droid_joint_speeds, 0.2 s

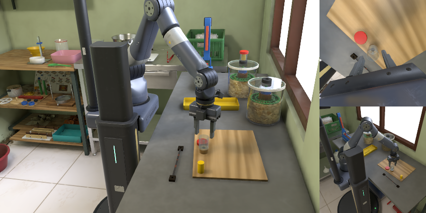R joints 125 43 85 0 52 73, -211 -384 96, 1 0 -100, -32 -95 -1, 53. Torso joints 574. Base. Camera -1236 -492 681, 88 24 -41, 25 -97 -5

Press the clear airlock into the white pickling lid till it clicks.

[0.00, 0.19, 0.03, 0.00, -0.22, -0.01, 0.52, 0.000, 0.000, 0.000, 0.00]
